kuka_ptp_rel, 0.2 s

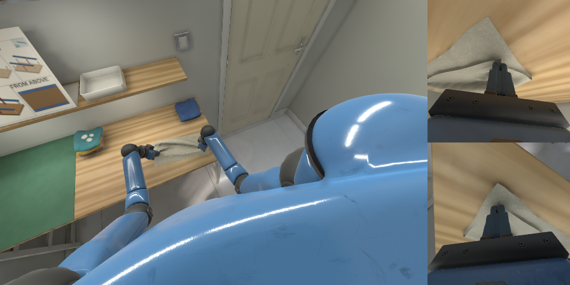R joints -7 6 89 5 -87 -30, 503 -142 27, 14 11 -98, -60 80 0, 2. L joints 1 16 73 21 -74 -57, 593 144 30, 26 -34 -90, 80 60 0, 3. Torso joints 767. Base. Camera 91 -27 856, 45 -20 -87, -41 -91 0

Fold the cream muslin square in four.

R: PTP_REL {A1 -0.36, A2 -0.25, A3 -0.32, A4 -0.41, A5 -0.07, A6 0.20}
R: GRIP(0.0)
L: PTP_REL {A1 -0.25, A2 -0.11, A3 -0.17, A4 -0.73, A5 -0.26, A6 0.59}
L: GRIP(5.1)
